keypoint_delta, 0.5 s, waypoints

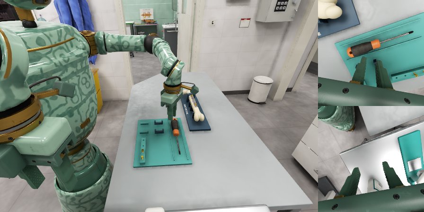R -187 244 153, 0 100 -1, 100 0 -9, 51. L 43 402 541, 0 100 1, -48 0 -87, 21. Base. Camera 1345, -2 54 84, 100 3 0

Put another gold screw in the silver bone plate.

R500500500 L383523376484499514513500487 B500500500
